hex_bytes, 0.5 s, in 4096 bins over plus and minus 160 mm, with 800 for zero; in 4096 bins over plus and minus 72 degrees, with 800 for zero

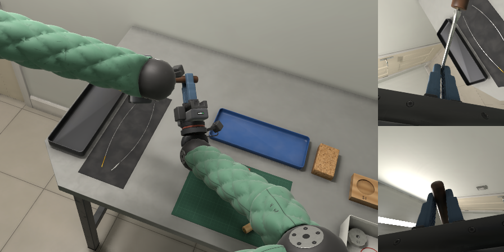R 62 767 781, -16 -49 86, -30 85 43, 18. L -90 732 734, -34 67 66, 5 72 -69, 5. Camera 1018, 7 78 63, 100 -9 0

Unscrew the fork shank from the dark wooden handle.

8037F67F7800800800FFB8038067FD656804803FFF
